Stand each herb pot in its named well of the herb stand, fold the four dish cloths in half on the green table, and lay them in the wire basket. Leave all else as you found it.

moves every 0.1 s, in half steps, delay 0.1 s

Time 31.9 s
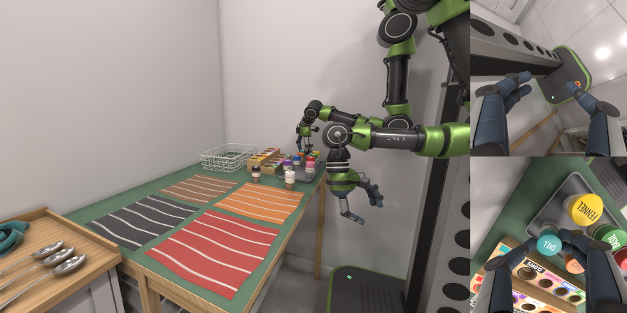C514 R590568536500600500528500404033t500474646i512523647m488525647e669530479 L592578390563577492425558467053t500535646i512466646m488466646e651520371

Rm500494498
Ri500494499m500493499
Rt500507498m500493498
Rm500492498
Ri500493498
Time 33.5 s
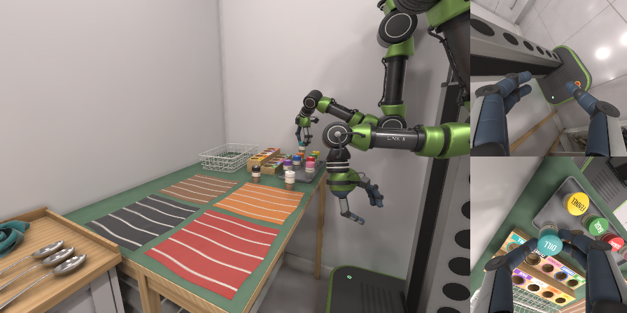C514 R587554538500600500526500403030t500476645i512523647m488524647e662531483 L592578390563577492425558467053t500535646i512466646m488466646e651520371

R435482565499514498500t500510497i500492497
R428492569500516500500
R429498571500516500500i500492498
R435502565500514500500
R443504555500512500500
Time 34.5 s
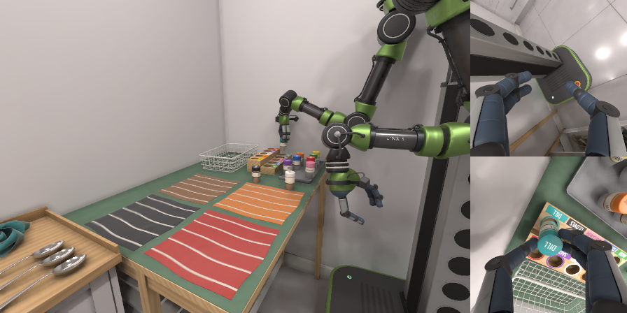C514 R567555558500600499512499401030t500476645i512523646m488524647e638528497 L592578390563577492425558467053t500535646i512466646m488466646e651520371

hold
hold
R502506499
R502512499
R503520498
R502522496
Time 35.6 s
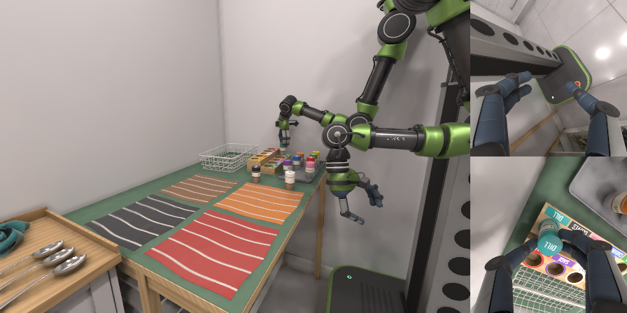C514 R567562557500600500512500401030t500476645i512523646m488524647e640528496 L592578390563577492425558467053t500535646i512466646m488466646e651520371

R502520499
hold
hold
R502500499
hold
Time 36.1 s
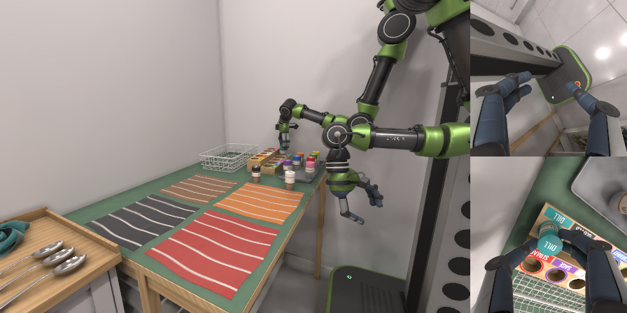C514 R567565558500600500512500401030t500476645i512523646m488524647e641528496 L592578390563577492425558467053t500535646i512466646m488466646e651520371

hold
Rt500505499i500496499m500495499
Rt500500501i500499500m500499500
Rt500498500i500502500m500502500
Rt500498500i500503500m500503500
Rt500497499i500504500m500504500
Rt500492500i500508500m500507500
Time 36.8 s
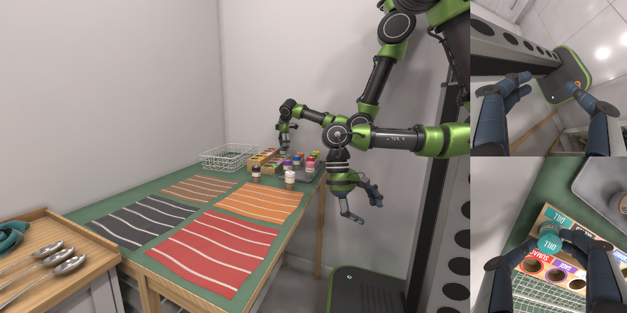C514 R567565557500600500512500401035t500474645i512525647m488527647e641528496 L592578390563577492425558467053t500535646i512466646m488466646e651520371

Ri500508500
hold
Rt500497500
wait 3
R502490499
R502478499
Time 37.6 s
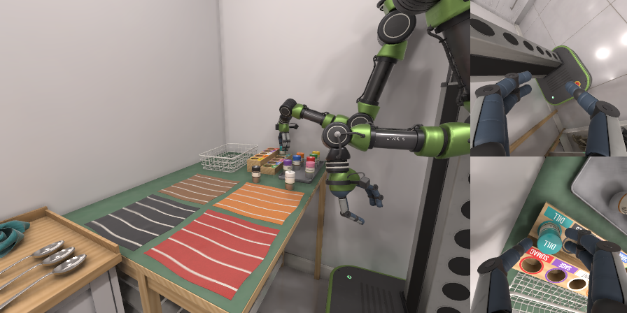C514 R567565557500600500512500401051t500466645i512533647m488533647e641528496 L592578390563577492425558467053t500535646i512466646m488466646e651520371

R498456494
R492440484
R476446454500496500500
R459464424500492500500
R446486399500488500500
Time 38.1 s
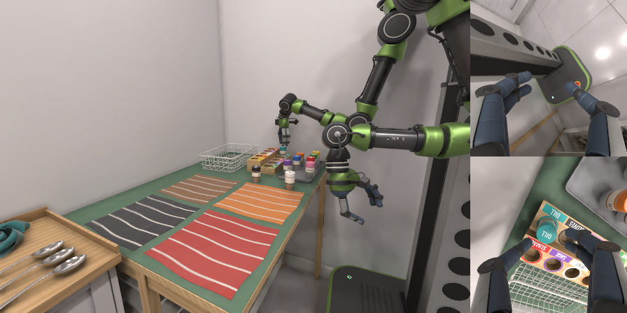C514 R566557555500600500513500401051t500465645i512533647m488533647e639528496 L592578390563577492425558467053t500535646i512466646m488466646e651520371

R440496389500488500500
R436500384500488500500
R436502384500488500500
R436502384500488500500
R437502386498488501500
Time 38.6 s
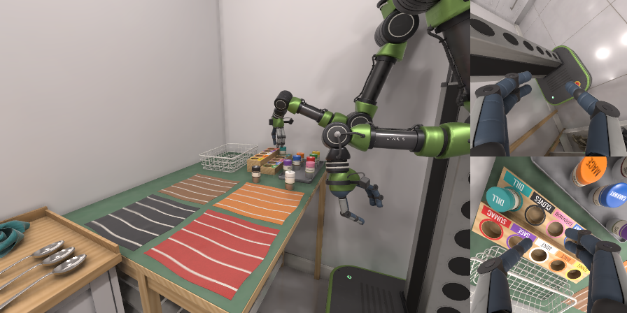C514 R553556533500600501521500402051t500465645i512533647m488533647e635527492 L592578390563577492425558467053t500535646i512466646m488466646e651520371

R437502386498488501500
R437502386498486501500
R437502386498486501500
R437502386498488501500
R437502386498488501500
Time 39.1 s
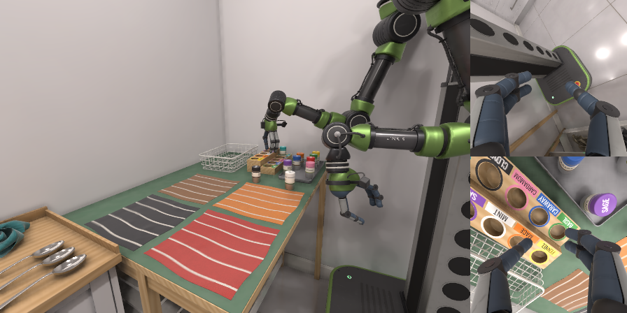C514 R539557509500600500530500405051t500465645i512533647m488533647e627525486 L591578390563577492425558467053t500535646i512466646m488466646e651520371

R437500386498488501500
R437502386500486500500
R440504389500486500500
R446510399
R455514417498492501500
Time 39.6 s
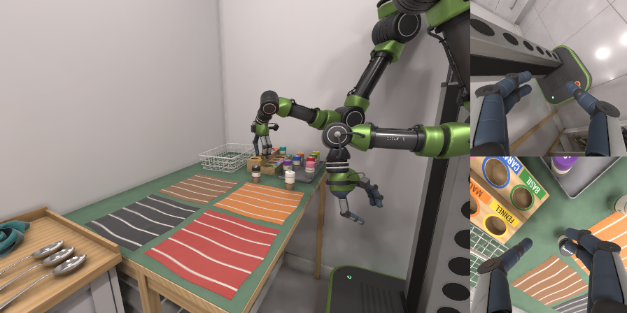C514 R526557485501600501539500408051t500465645i512533647m488533647e616520479 L592578390563577492425558467053t500535646i512466646m488466646e651520371

R471520447
R487522475
R498518494
hold
hold
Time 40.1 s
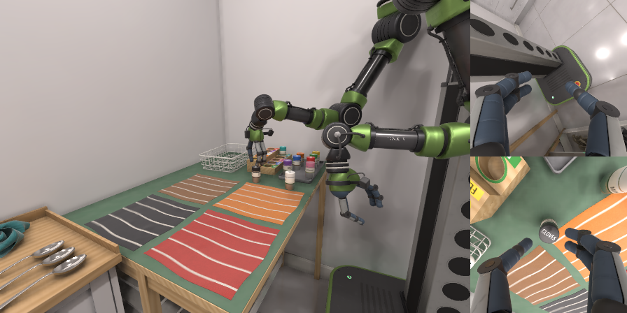C514 R519561473500600500542500409051t500465645i512533647m488533647e611517474 L591578390563577492425558467053t500535646i512466646m488466646e651520371

R503498501
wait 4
R504498502
hold
hold
hold
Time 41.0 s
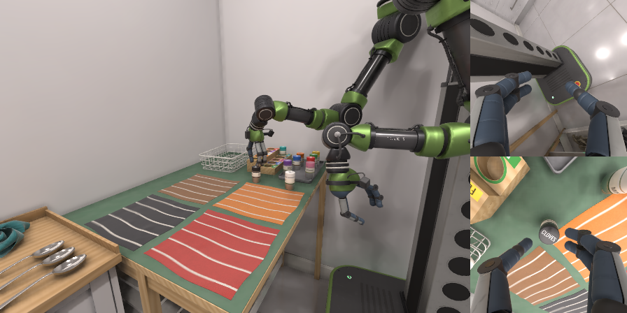C514 R520562474500600500542500409051t500465645i512533647m488533647e611517475 L591578390563577492425558467053t500535646i512466646m488466646e651520371

R503506501
R503514501
R504526502
R505532504
R505532504
R506526501
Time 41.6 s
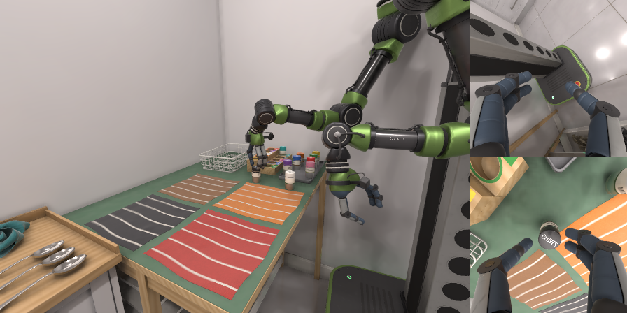C514 R520566474500600500542500409051t500465645i512533647m488533647e612517475 L591578390563577492425558467053t500535646i512466646m488466646e651520371

R503516501
hold
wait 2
R503498501t500504500i500496500m500495500
Rt500505500i500495500
Ri500495500m500494500
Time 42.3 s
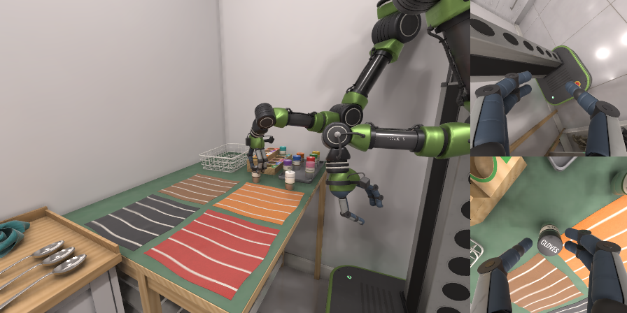C514 R520569474500600500542500409047t500467645i512532647m488531647e612518475 L591578390563577492425558467053t500535646i512466646m488466646e651520371

Rt500505500i500495500m500494500
Rt500505500i500495500m500494500
Rt500505500i500495500m500494500
Rt500505500i500495500m500494500
Rt500499500i500495500m500499499
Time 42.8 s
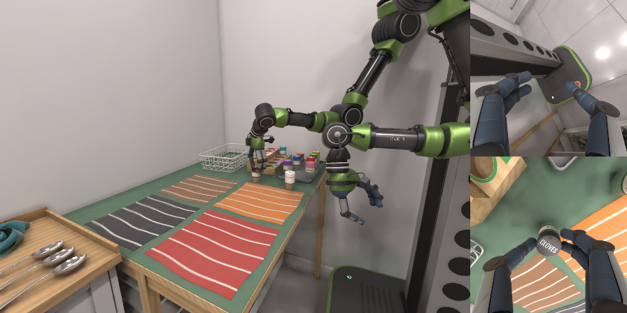C514 R520569474500600500542500409034t500473645i512525647m488524647e612518475 L591578390563577492425558467053t500535646i512466646m488466646e651520371

Rt500499500i500495500
Ri500495500
Rt500503499i500499499m500497499
Rt500508498i500497499m500494499
Rt500511497i500495498m500492498
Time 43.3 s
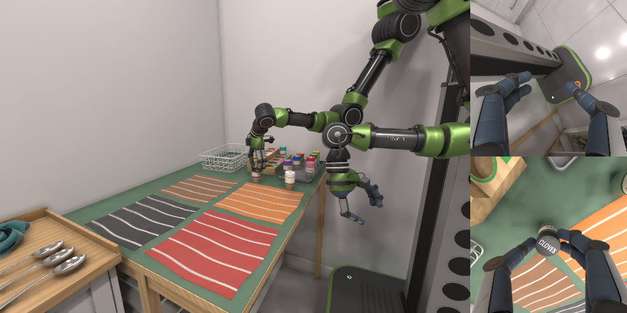C514 R520569474500600500542500409033t500472646i512521647m488523646e612518475 L592578390563577492425558467053t500535646i512466646m488466646e651520371

Rt500509498m500494499
Rt500507498m500493498
hold
hold
R503488501
R503476501
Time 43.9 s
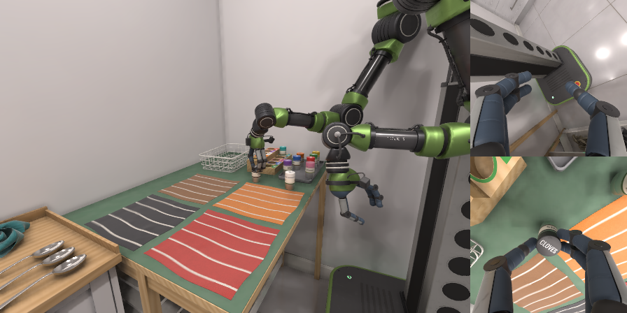C514 R520569474500600500542500409030t500475645i512521646m488523646e612518475 L591578390563577492425558467053t500535646i512466646m488466646e651520371

R503454501
R504434502
R506420510
R514420522
R531440549
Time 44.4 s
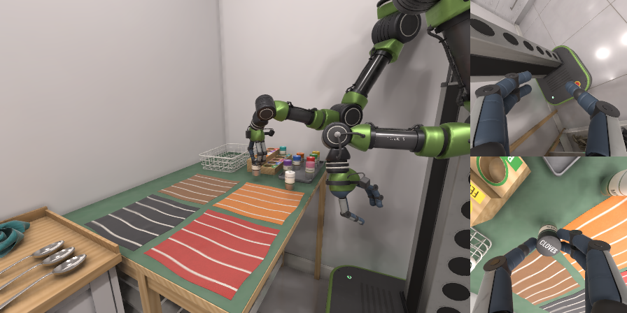C514 R521560474500600500542500409030t500474645i512521646m488523646e612518475 L591578390563577492425558467053t500535646i512466646m488466646e651520371

R545466575t500508498i500494498m500492498
R558486596t500509498i500493498m500491498
R562494605t500510497m500490497
R566498608i500492498
R564498609
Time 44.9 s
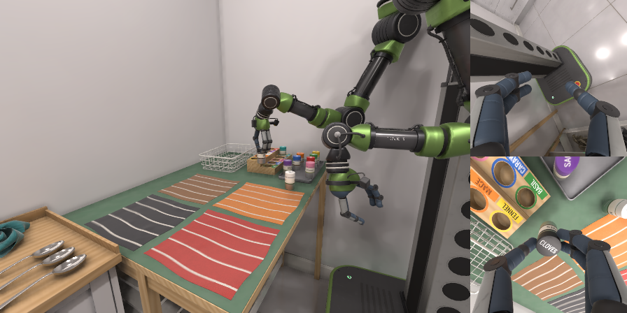C514 R529552489500600500542500409030t500475645i512521646m488523646e619522481 L592578390563577492425558467053t500535646i512466646m488466646e651520371

R563500607t500506499i500495499m500493499
R562498605
R564500606m500493498
R564498606
R564500606
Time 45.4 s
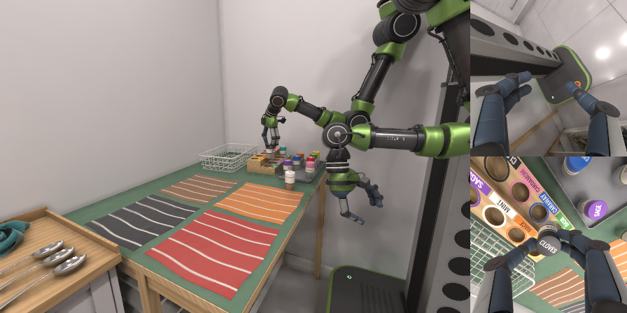C514 R542552512500600499542499409031t500474645i512521647m488523647e630526488 L592578390563577492425558467053t500535646i512466646m488466646e651520371

R563498607
R563500604
R560498602
R554506589
R544510574
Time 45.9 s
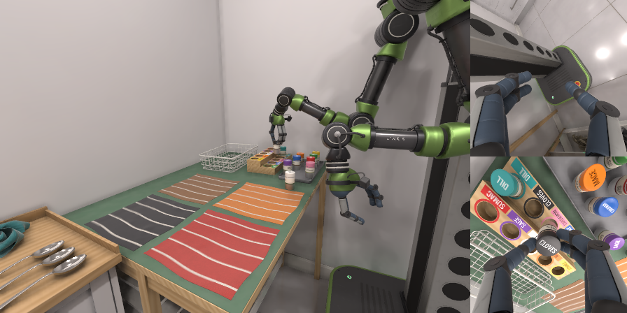C514 R556552537500600499542499409030t500474645i512521647m488522646e639528493 L592578390563577492425558467053t500535646i512466646m488466646e651520371

R529518546
R516522521
R506518506
hold
hold
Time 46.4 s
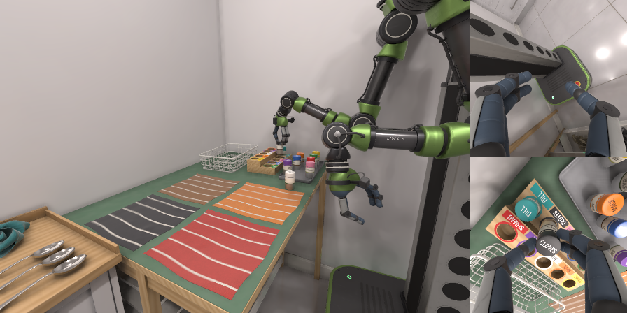C514 R560556545500600499542499409030t500474645i512521647m488522646e641529493 L592578390563577492425558467053t500535646i512466646m488466646e651520371

hold
hold
hold
R501498497
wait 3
R501504497
R501510494
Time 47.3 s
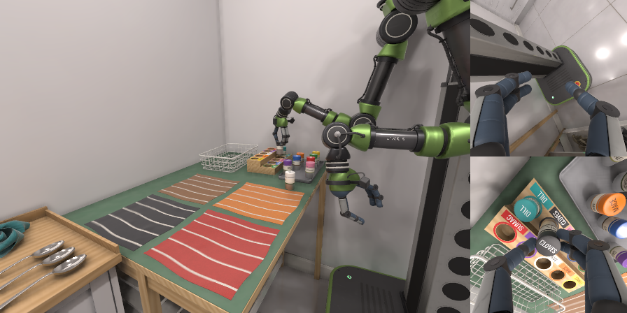C514 R560556544500600500542500409030t500474645i512521647m488522646e641529493 L592578390563577492425558467053t500535646i512466646m488466646e651520371

R501518494
R502522496
R501524497
R502524499
R502524499
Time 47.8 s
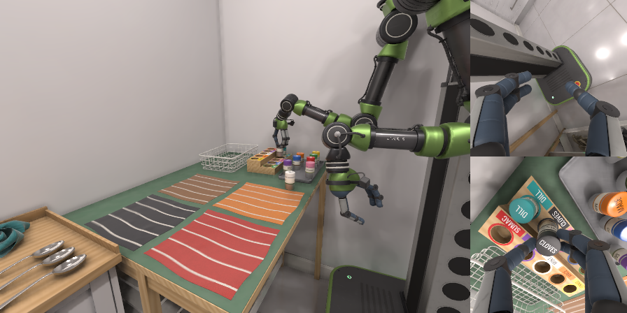C514 R560560544500600500542500409030t500474645i512521647m488522646e642529492 L592578390563577492425558467053t500535646i512466646m488466646e651520371

R502524499
R502522499
R502518499
R502512499
hold
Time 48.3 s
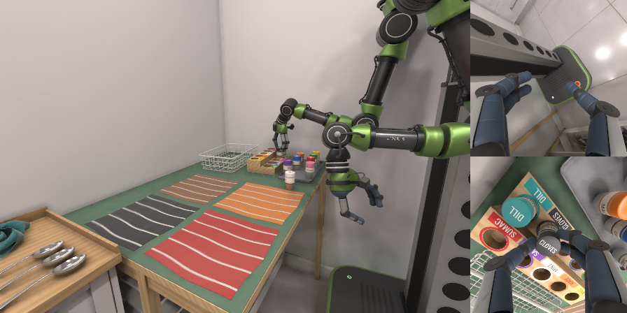C514 R560565544500600500542500409030t500474645i512521647m488522646e643529492 L592578390563577492425558467053t500535646i512466646m488466646e651520371

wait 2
Rt500505499i500497499m500495499
Rt500502500i500499500m500498500
Rt500499500i500501500m500501500
Rt500498500i500502500m500502500
Rt500497500i500503500m500503500
Rt500496500i500505500m500504500
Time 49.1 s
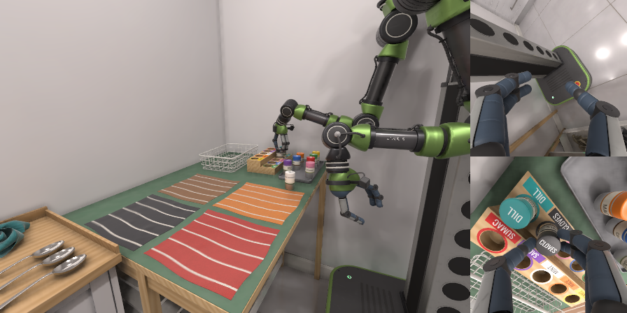C514 R560566544500600500542500409034t500472646i512522647m488524647e643529492 L592578390563577492425558467053t500535646i512466646m488466646e651520371

Rt500492500i500511500m500509500
Rt500491500
R502500499t500490500
Rt500491500
Rt500491500
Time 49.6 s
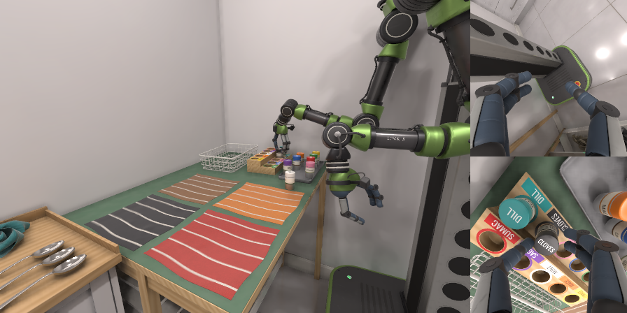C514 R560566543500600500542500409049t500467645i512533647m488533647e644529492 L592578390563577492425558467053t500535646i512466646m488466646e651520371

Rt500491500
hold
hold
Rt500493501
hold
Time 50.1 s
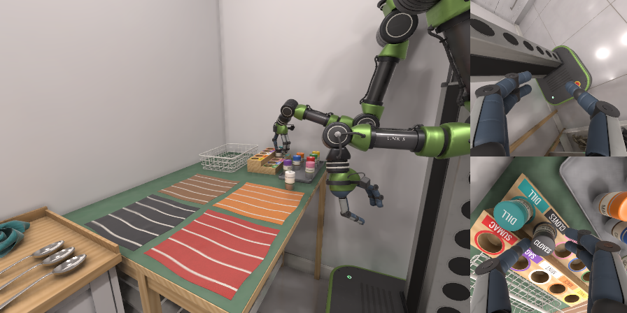C514 R560566543500600500542500409054t500463645i512533647m488533647e644529492 L592578390563577492425558467053t500535646i512466646m488466646e651520371

hold
Rt500496501
hold
hold
Rt500498501
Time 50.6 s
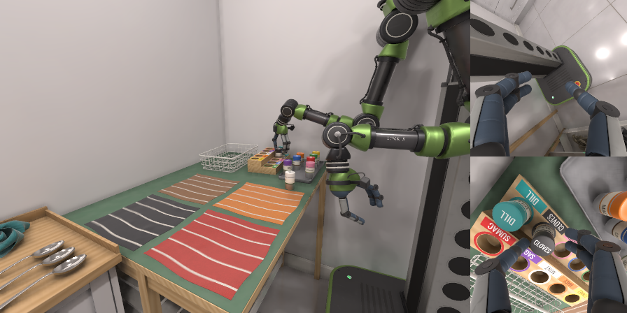C514 R560566543500600500542500409056t500460646i512533647m488533647e644529492 L592578390563577492425558467053t500535646i512466646m488466646e651520371

Rt500499500
Rt500499500
Rt500501500
hold
R502494499t500502500
R502484499t500502500
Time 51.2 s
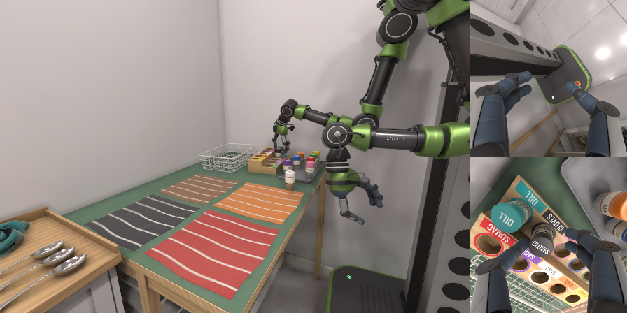C514 R560566544500600500542500409055t500461646i512533647m488533647e644529492 L592578390563577492425558467053t500535646i512466646m488466646e651520371

R503466498
R503450493t500502500
R510448470
R519460441t500502500
R529480411t500502500
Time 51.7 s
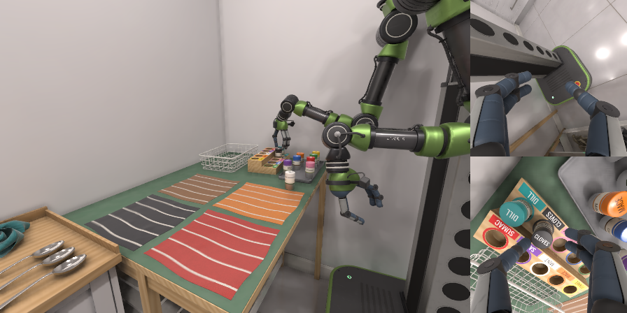C514 R560559542500600500542500409053t500463646i512533647m488533647e643529492 L592578390563577492425558467053t500535646i512466646m488466646e651520371

R535494395
R537502387
R539506386
R536508385
R537508387
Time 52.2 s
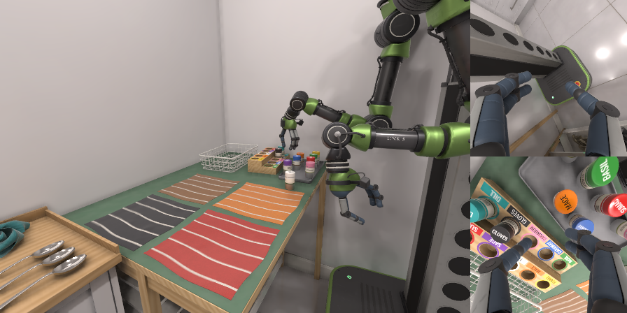C514 R567557522500600500542500409052t500465646i512533647m488533647e653531486 L592578390563577492425558467053t500535646i512466646m488466646e651520371

R536508385
R536508385
R536508388
R537508389
R532508401
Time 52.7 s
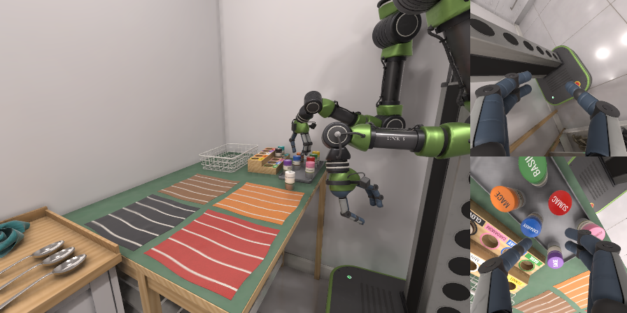C514 R575559497500600501542501409052t500465646i512533647m488533647e664531484 L592578390563577492425558467053t500535646i512466646m488466646e651520371

R528508414
R521504435
R514502455
R509502473
hold
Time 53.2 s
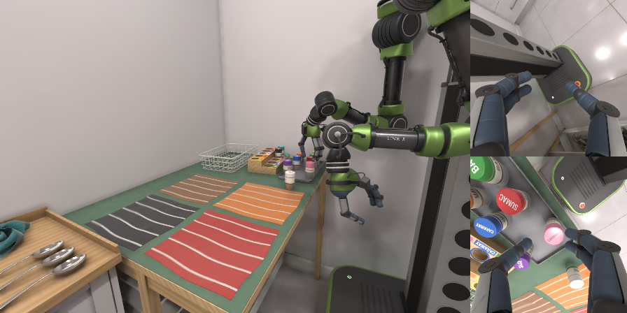C514 R580560480500600500542500409052t500465646i512533647m488533647e667531486 L592578390563577492425558467053t500535646i512466646m488466646e651520371

R502500496
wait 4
R500500500
hold
hold
R500508500
R501516502
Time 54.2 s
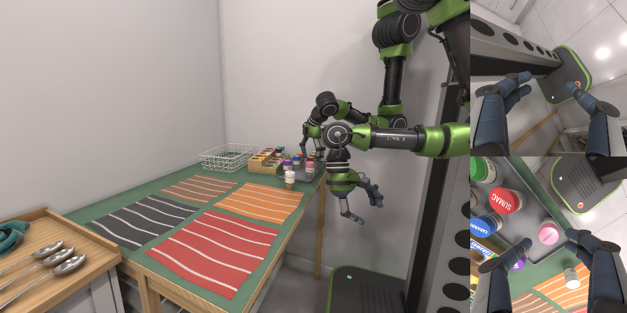C514 R580560479500600500542500409052t500465646i512533647m488533647e667531486 L592578390563577492425558467053t500535646i512466646m488466646e651520371

R501528502
R501534502
R501534502
R501528502
hold
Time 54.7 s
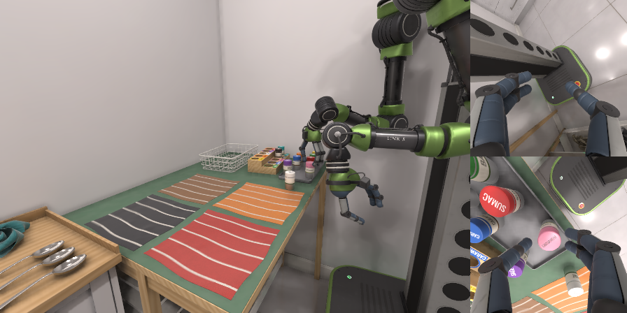C514 R580566479500600500542500409052t500465646i512533647m488533647e668530487 L592578390563577492425558467053t500535646i512466646m488466646e651520371

hold
hold
hold
R500500500t500506500i500495500m500495500
hold
Rt500506500i500495500m500495500
